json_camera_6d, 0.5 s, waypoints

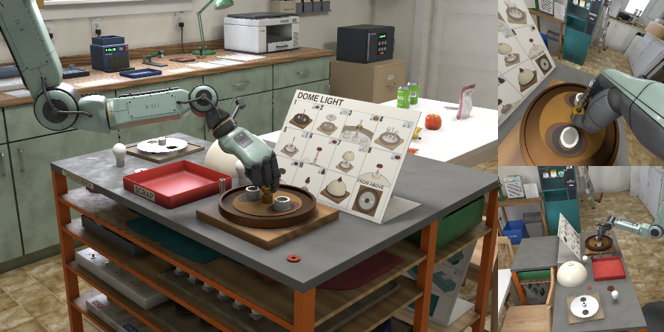R 44 47 1481, 26 82 51, 66 23 -71, 12, tips 20 35 149, 21 77 150, 8 54 76, -14 51 67. Base. Camera 606, -1 -95 -31
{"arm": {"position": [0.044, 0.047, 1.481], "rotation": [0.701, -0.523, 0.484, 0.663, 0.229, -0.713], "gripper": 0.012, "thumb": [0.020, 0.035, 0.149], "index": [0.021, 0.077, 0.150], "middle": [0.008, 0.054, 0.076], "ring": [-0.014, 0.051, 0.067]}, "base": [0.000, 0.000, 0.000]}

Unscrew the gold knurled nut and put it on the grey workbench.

{"arm": {"position": [0.047, 0.048, 1.481], "rotation": [0.318, -0.606, 0.729, 0.939, 0.096, -0.330], "gripper": 0.000, "thumb": [0.021, 0.049, 0.145], "index": [0.023, 0.065, 0.147], "middle": [0.008, 0.055, 0.076], "ring": [-0.014, 0.051, 0.067]}, "base": [0.000, 0.000, 0.000]}
